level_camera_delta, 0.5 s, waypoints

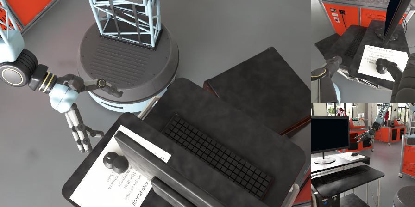R -194 860 338, 78 56 -29, -36 2 -93, 116, tips 0 -75 177, 30 124 157, 0 64 179, -30 124 157. Camera 1760, -4 92 39, 100 5 0

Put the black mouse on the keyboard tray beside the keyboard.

R501566396520500557501t500504499i500500499m500504499r500500499
